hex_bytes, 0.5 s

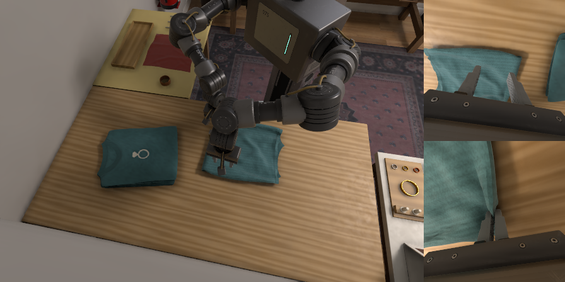R 7 990 600, 10 99 -3, -95 10 30, 5. L 21 843 342, 1 100 1, -94 0 33, 52. Base. Camera 1016, -2 89 46, 100 3 0

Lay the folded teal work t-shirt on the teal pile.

85476180A7E87F479AFFF80F7AC8018017FE7D78808008007B5
